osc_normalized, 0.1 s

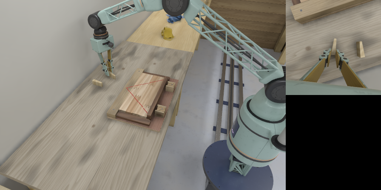R 997 -12 33, -11 5 -99, 44 90 0, 18. Base. Camera 412 946 786, 25 -71 -66, -94 -34 0

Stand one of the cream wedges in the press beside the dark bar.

[0.001, 0.000, 0.016, 0.000, 0.000, 0.000, 1.00, 0.000, 0.000, 0.000]
